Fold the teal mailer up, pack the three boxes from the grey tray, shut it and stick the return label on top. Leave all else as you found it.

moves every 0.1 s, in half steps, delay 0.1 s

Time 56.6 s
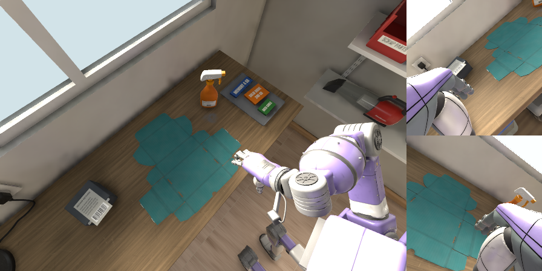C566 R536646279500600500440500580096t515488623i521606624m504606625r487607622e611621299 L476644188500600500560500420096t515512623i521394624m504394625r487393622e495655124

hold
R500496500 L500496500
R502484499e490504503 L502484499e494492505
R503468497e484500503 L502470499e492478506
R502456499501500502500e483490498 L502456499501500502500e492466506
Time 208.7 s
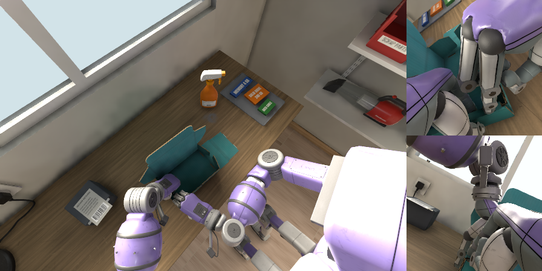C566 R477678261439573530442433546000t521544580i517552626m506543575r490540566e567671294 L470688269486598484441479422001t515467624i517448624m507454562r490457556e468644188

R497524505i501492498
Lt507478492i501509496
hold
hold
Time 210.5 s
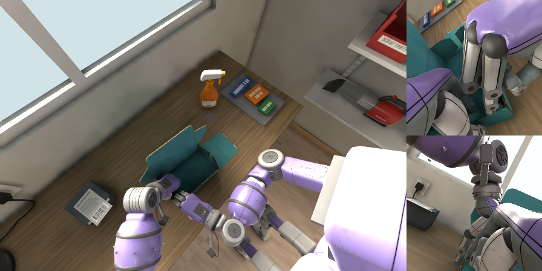C566 R477678261438572530443432546000t521544580i516551626m506543575r490540566e568672294 L470687269486598484441479422009t515471624i516438625m507455567r490460563e468644188

Ri504482492 Lm499500504r500500501
Ri503482492 Lm500501504
Lt500499500m500501504
Ri503483492 Lm500502504r500500501
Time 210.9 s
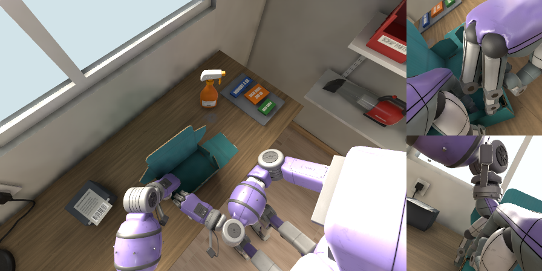C566 R477678261438572530443432546000t521544580i517550625m506543575r490540566e568672294 L470687269486598484441479422009t515471624i516437625m506456572r490459563e468644188

hold
R498520504i503483493 Lt500498500r500500502
R497512503 L497504500m500500499
R497504503i502485493
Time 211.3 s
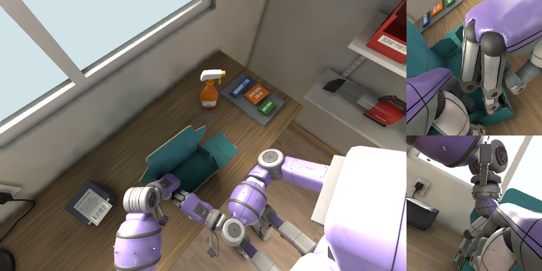C566 R477678261438573530443432546000t521544580i518550625m506543575r490540566e568672294 L470687269486598484441479422008t515470625i516437625m506457575r490460564e468644188

R498498501i502485493 Lm500500498
R500492500i503487494 Lm500500498
R502488499i502490495e494490505 Lt500499499m500499498
R500488500i501495497 Lm500499498
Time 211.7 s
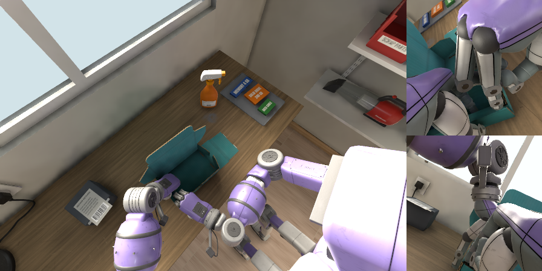C566 R477676261440574530442434547000t521544580i519538620m506543575r490540566e567671294 L470687269486598484441479422008t515470625i516438625m506457573r490460564e468644188

Ri500501501
Ri498508504 Lm500500499
Ri498508504
Ri499502501 Lt500499500i500499500
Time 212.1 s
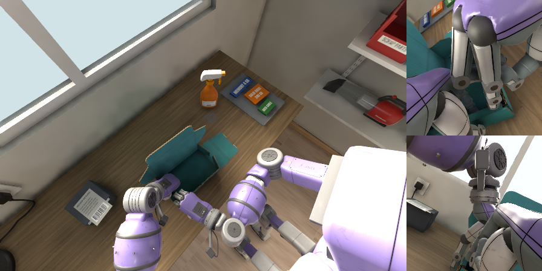C566 R477675261440574530442434547000t521543580i518543623m506543575r490540566e566670295 L470687269486598484441479422009t515470624i516438625m506456572r490460564e468644188

R518480509499498498500i500502501 Lt500502500i500497500m500501500r500501503
R542450522499494496500i500502501 Li499497500m500501501r500501504
R557444544495486488500i499503501e536478566 L499504498t500502500i499497500r500500505
R559464565493478482500e561474590 L496502498m500500502
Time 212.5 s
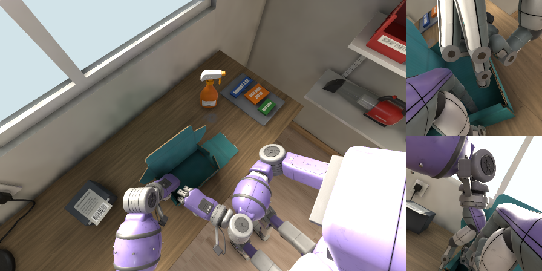C566 R483668264440576527438435545000t521544580i518546624m506543575r490540566e568669298 L470687269486598484441479422011t515472624i515435625m506456572r490461565e468644188

R559482578492472478500e583470597 L495496497r500499504
R561488580492470475500e596464592 L495484497m500501502
R559488578494472477500e603456584 L497466497
R561490580491472476500e609446576 L499446498r500500499
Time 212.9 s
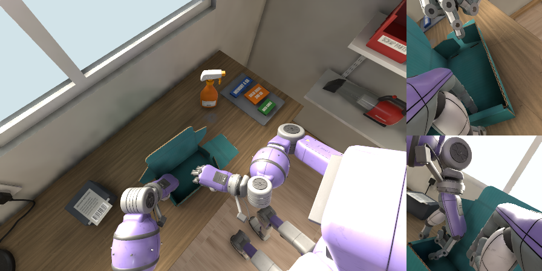C566 R497664280450586511421449534000t521544580i517548625m506543575r490540566e585662317 L469684269486598484441479422012t515472624i515434625m506457575r490460569e468643188

R555496576491472476500 L505436503505502496500m500500499r500500498
R552502576491470476500 L516428510511506491500r500500498
R549512571491470476500 L526440515516512484500
R546518571491472476500 L532456520522516479500r500500499
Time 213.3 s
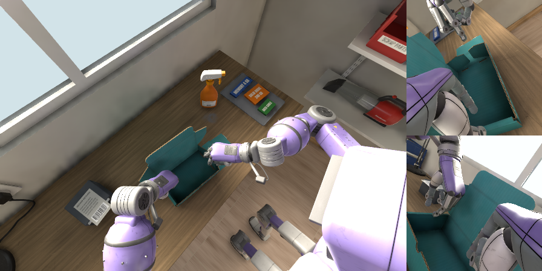C566 R511664297467594495407468516000t521544580i517548625m506543575r490540566e613648332 L472669271492599492437489424012t515472624i515434625m506457574r490460567e467639189

R540526568491472476500 L526476515519512482500
R536534566491472476500
R536538566491472476500 L501500502
R536540566491470476500
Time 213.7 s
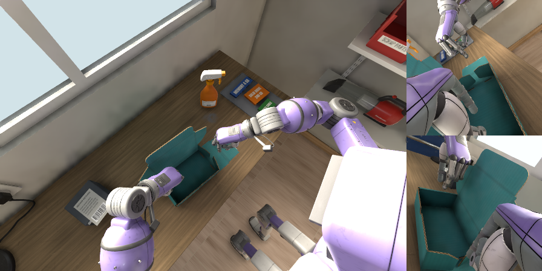C566 R519670310483597485402482500000t521544580i517548625m506543575r490540566e622643334 L476666273500600500432500427012t515472624i515434625m506457574r490460566e467640189

R536540566491470476500
R537538563491470476500
R528530547493478482500
R512514521
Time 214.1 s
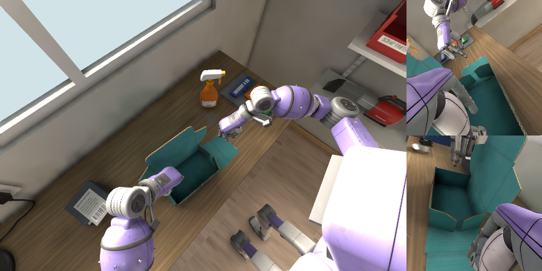C566 R528678323503597476402498480000t521544580i517548625m506543575r490540566e622642334 L476666273500600500432500427012t515472624i515434625m506457574r490460566e467640189

R503504503500496497500
hold
hold
hold
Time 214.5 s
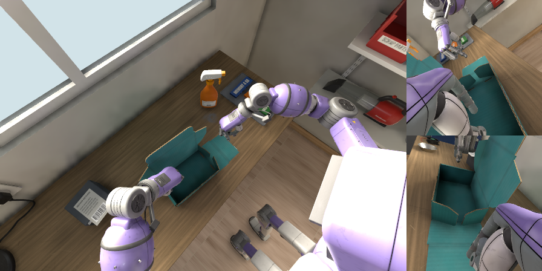C566 R529679324506597476403500477000t521544580i517548625m506543575r490540566e621643334 L476666273500600500432500427012t515472624i515434625m506457574r490460566e467640189

hold
hold
L503500500
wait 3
Rt500501503i499504501
Rt500498518i498519504
Rt497480538i498535504
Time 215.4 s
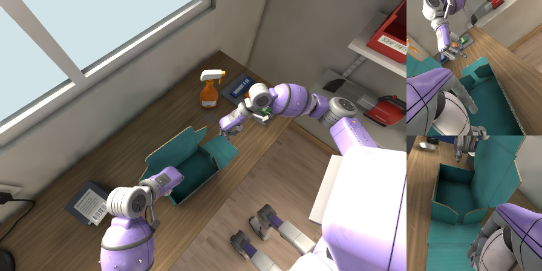C566 R529679324506597476403500477000t521544583i517550625m506543575r490540566e621643334 L476666273500600500432500427012t515472624i515434625m506457574r490460566e467640189

Rt495452538i499544500
Rt495449522i500539495
Rt498468505
Rt500487498
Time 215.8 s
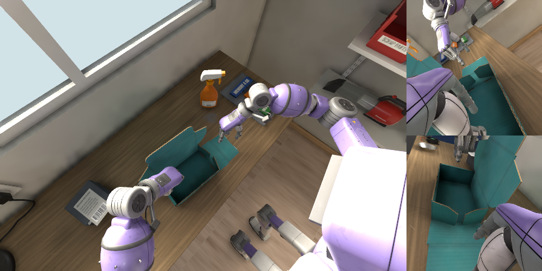C566 R529679324506597476403500477051t516502625i515593627m506543575r490540566e621643334 L476666273500600500432500427012t515472624i515434625m506457574r490460566e467640189

Rt500495498
Rt500496499
hold
Lt500504501i500495501m500500503r500500501
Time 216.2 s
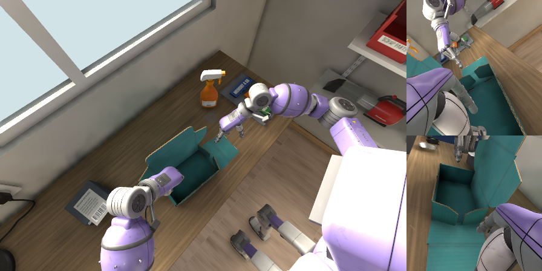C566 R529679324506597476403500477070t515488623i515603625m506543575r490540566e621643334 L476666273500600500432500427012t515472624i515434625m506457574r490460566e467640189

Lt500515502i500483502m499498517r500502511
Lt500527502i501474502m498479540r498491538
Lt500531499i505469498m496446545r497462552
Lt500524496i505479496m498448529r496436539
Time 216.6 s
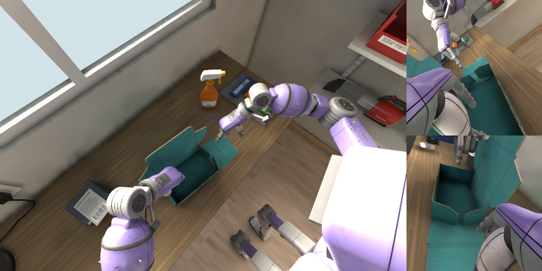C566 R529679324506597476403500477071t515487623i515603625m506543575r490540566e621643334 L476666273500600500432500427051t515494627i516410628m505446608r489458595e467640189

Li504489497m500466508r499445515
Lm501483500r501472500
Lr501490498
hold
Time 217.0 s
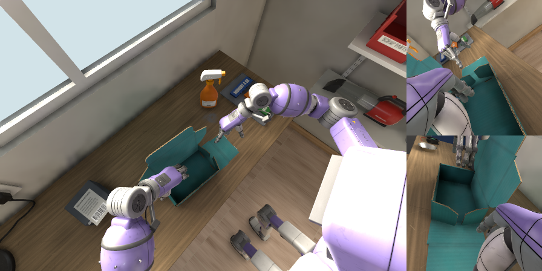C566 R529679324506597476403500477071t515487623i515603625m506543575r490540566e621643334 L476666273500600500432500427096t515511623i520398625m504399626r487397623e467640189

hold
Lm500499500
hold
R500500500503498500500t500505502i500495501 L505502503
R500502500506492501500t500510502i500489501 L516506513500502500500
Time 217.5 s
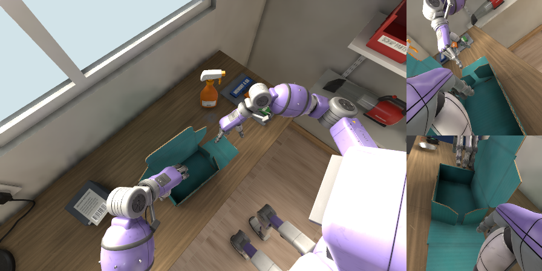C566 R529679324506597476403500477070t515488623i515603625m506543575r490540566e621643334 L476666273500600500432500427096t515512623i521397625m504394626r487393622e467640189

R500504497507488502500t500512501i500490500 L525510521e498502517
R500506497508486504500t500511500i500494498e497494503 L528510524500504500500e498502520
R502506499510486502500i500492490 L526510522
R502504499510484502500t500504496i501488482 L528510524
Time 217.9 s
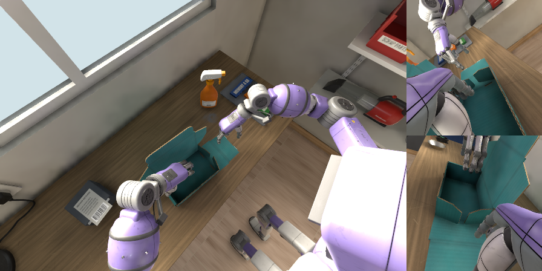C566 R529680324506598483405500467047t515503625i515587623m506543575r490540566e620642334 L482668278500600500430500428096t515512623i521397625m504394626r487393622e467641193

R500506497508484501500t500507492 L528510524500502500500
R502506499508486501500t500512483i500498492 L528510524
R502506499508486504500t501512493i500498500m500500499 L528510524500502500500
R500504497508486504500t499498500i499500500m500501500 L528512524500502500500
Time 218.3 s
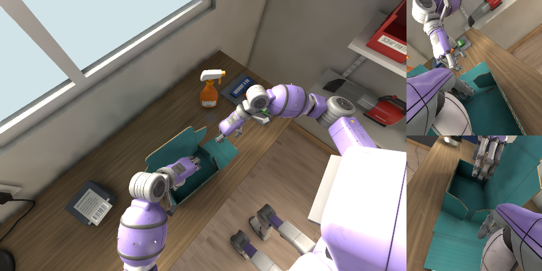C566 R529681324507599490409502458032t516514612i516578608m506543574r490540566e619642334 L488670283500600500430500429096t515512623i521397625m504394626r487393622e467643197

R500504497510486502500t500500496 L528510524
R500504497508486501500t500505496i501495498m500500499r500500499 L526508522500502500500
R502508499508486501500t499500496i500501499m500499500r499500500 L528508524
R502512499508486501500t500499497i500502500r500500501 L528508524
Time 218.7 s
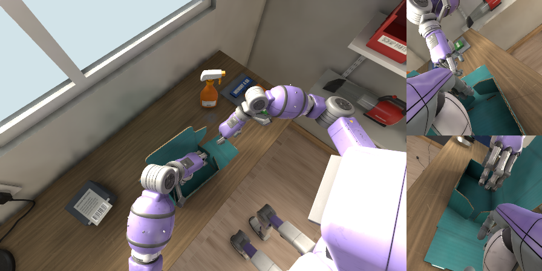C566 R529682324506600497414503449027t516517610i516575607m506544574r490540566e618642334 L493672287500600500429499430096t515512623i521396625m504394626r487393622e468645203

R500518497507488499500m500500501r500500501 L528510524
R500530497506492498500 L526510522
R500538500507494496500 L523514522
R499542498507496496500 L522516521
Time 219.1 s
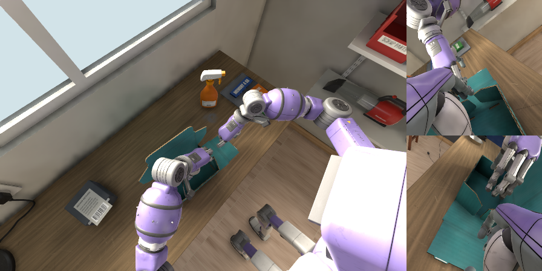C566 R529689324507600503419508442031t516515607i516578607m506543575r490540567e617644334 L500674293500600500428500430096t515512623i521396625m504394626r487393622e470647209

R499538498506496498500 L521518519
R500530497503498497500 L524520519
R500520500503500497500 L518534516e506510508
R500518500 L509562508
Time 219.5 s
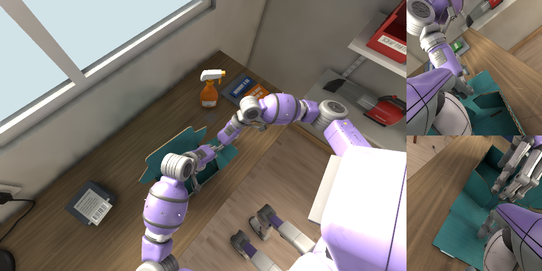C566 R529695324509599507420511441031t516515607i516578607m506543575r490540567e616646333 L505680297500600500429500430096t515512623i521396625m504394626r487393622e471649213

R499516498502500499500 L496568495
L483548483
R503510500500500497500 L471520477
Ri499503503 L468508474
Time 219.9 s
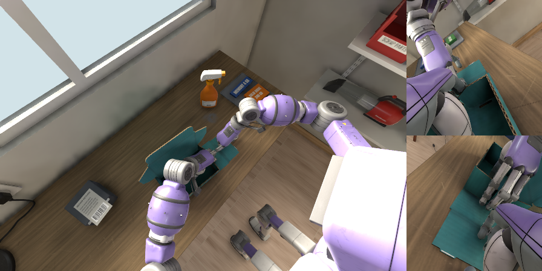C566 R529696323509599507420511441030t516515607i516577605m506543575r490540567e615647333 L502689295500600500429500430096t515512623i521396625m504394626r487393622e472653210

L472506476i501498499
Ri499503504 L482506484i501497499
L489510493
Ri499504504 L496514498
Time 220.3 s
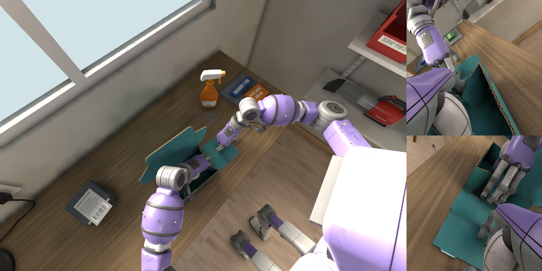C566 R529696323509599507420511441030t516515607i516577606m506543575r490540567e615647333 L498691291500600500429500430096t515512623i521395624m504394626r487393621e471653204

L497518500
Ri499505504 L500520500500500500500
L500522500r500501500
Ri499506504
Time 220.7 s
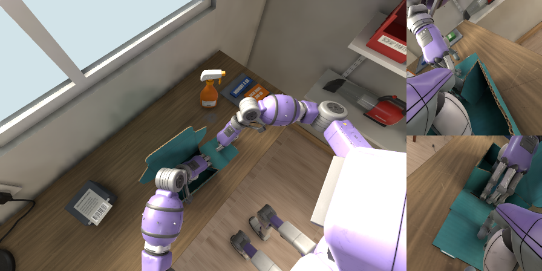C566 R529695323509599507420511441030t516515607i516577607m506543575r490540567e615647333 L497692291501600502429502430096t515512623i521393624m504394625r488393621e472654203

Li500501500
hold
Ri499506504 Lt501500500
Ri499507504 Li500498499
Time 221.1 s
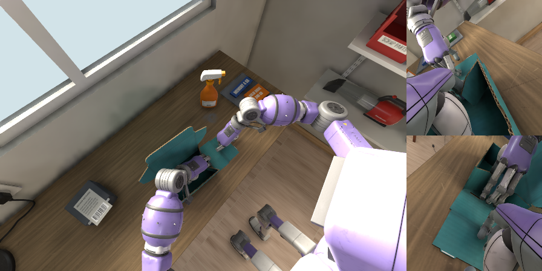C566 R529695323508599507420511441030t516515607i516577607m506543575r490540567e615647333 L497692291501600503429503430096t515513622i521397625m505394624r488394621e472654203

Li500496499m499498502
Lt501499500
R501512502497500503500i499508503 Li500495498r500499501
R503506503489500512500 Lt501498500m498498501
R503502503486500517500 L500520500t501498501
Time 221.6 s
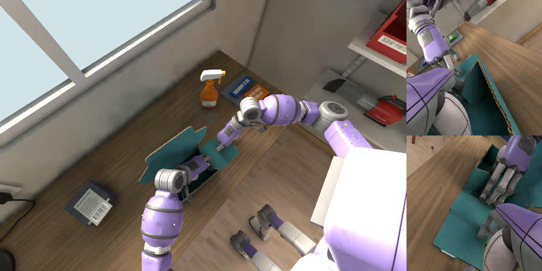C566 R529695323504600503419505441031t516515607i516579608m506543575r490540567e618648332 L497692291501600503428503430096t515512622i521395624m505394625r488392622e472654203

R501498502484500521500i499506502 Lt501497501r500501500
R500502500488498517500 Lt501496501
R497510500i500496499 Lm498498501
R492512496498500501500i501494498 Lt501496501
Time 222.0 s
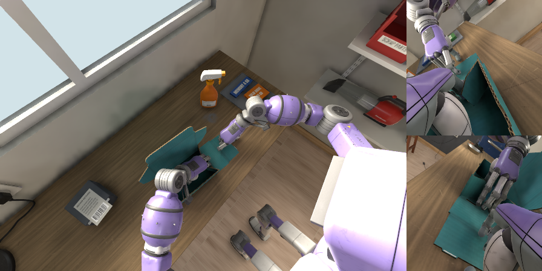C566 R529696323493600495420491441034t516515607i515585610m506543575r490540567e622650331 L497692291501600503428503430096t515511623i521395624m505394625r488393622e472654203

R488508492i501495498e491498502 Li500496499
R485508489 Li500496498r500501499
R485508489i500499499 Lm497498501
R488504492
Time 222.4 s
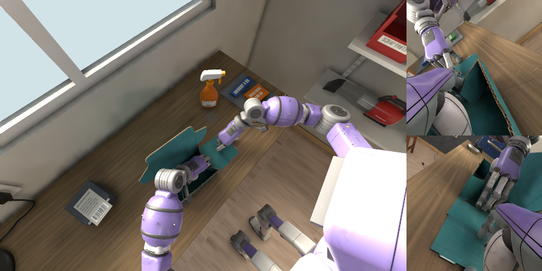C566 R527696321493600495420492441032t516514607i516579608m506543575r490540567e620650331 L497692291501600503428503430096t515511623i521392623m505394625r488394621e472654203

R491500492t499501500 Lr500499500
R492494494t499503499 Li500502501
R493488495 Lm497497500
R495480497t500504498 Lt500497500i500503501
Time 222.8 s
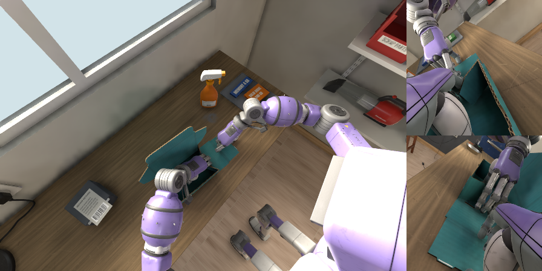C566 R526695321493600495420492441033t516513608i516578608m506543575r490540567e620650331 L497692291501600503428503430096t516511623i521392623m504394626r488393621e472654203

R495476497t500505498
R493480495t500505498 Lt500497501i501501501
Rt500505498 Lt500498501i501501501r500501501
Rt500505497 L500520500
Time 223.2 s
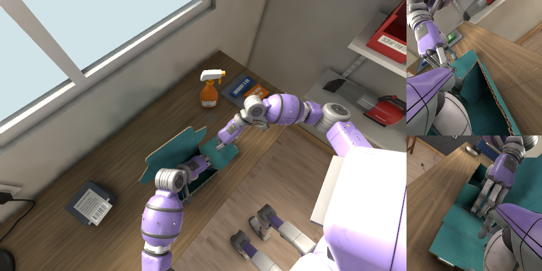C566 R526691321493600495420491441032t516514608i516578607m506543575r490540567e620649332 L497692291501600503428502430096t515510623i521393624m504394625r488393621e472654203

hold
Rt500505497 Lm497496501
hold
hold
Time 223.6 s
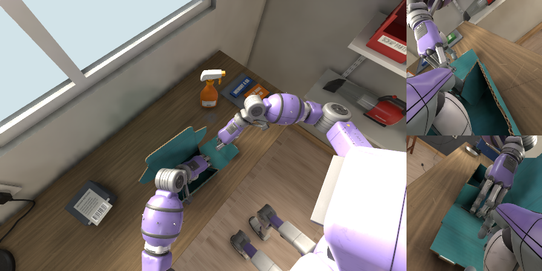C566 R526691321493600495420492441030t516516607i516578607m506543575r490540567e620649332 L497692291501600503428503430096t515510623i522395624m504395625r488393622e472654203

Li499500500
Rt499503498 Lm498495500
hold
R492496494
R491490492 Lr499500500
R487482490
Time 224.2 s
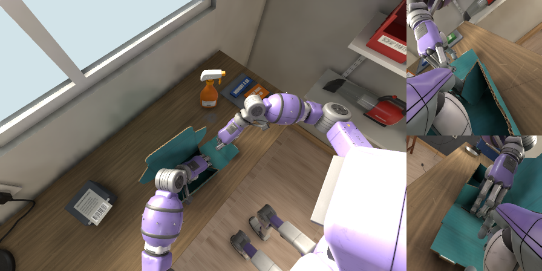C566 R526690321493600495420491441030t516516607i516578607m506543575r490540567e620648332 L497692291501600503428503430096t515510623i521395624m504394625r488393622e472654203

R483476486 Lt501498500m497495500
R478474482
R475476479 Li501500500r500500499
R475480479t500502499 Lt501497501
